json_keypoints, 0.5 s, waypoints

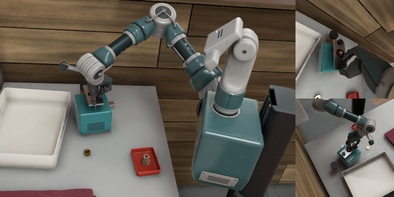R 494 -216 168, -2 2 -100, -1 -100 -2, 30, tips 15 24 125, 23 69 126, 6 69 125, -10 40 66, -22 39 59. Base. Camera 183 781 953, 9 -80 -59, -98 -19 11
{"arm": {"points": [495.5, -218.6, 288.3, 493.9, -191.0, 168.8, 493.4, -241.3, 167.8], "thumb": [14.7, 23.7, 124.8], "index": [23.4, 68.9, 125.6], "middle": [6.1, 69.1, 125.4], "ring": [-9.7, 40.2, 66.1], "little": [-21.6, 39.1, 59.0]}, "base": [0.0, 0.0, 0.000]}

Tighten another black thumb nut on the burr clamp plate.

{"arm": {"points": [497.4, -217.4, 288.2, 476.7, -206.4, 168.8, 513.3, -224.6, 167.7], "thumb": [14.7, 29.7, 124.8], "index": [23.4, 62.9, 125.6], "middle": [6.1, 64.1, 125.4], "ring": [-9.7, 40.4, 65.5], "little": [-21.3, 39.2, 58.3]}, "base": [0.1, 0.0, 0.000]}
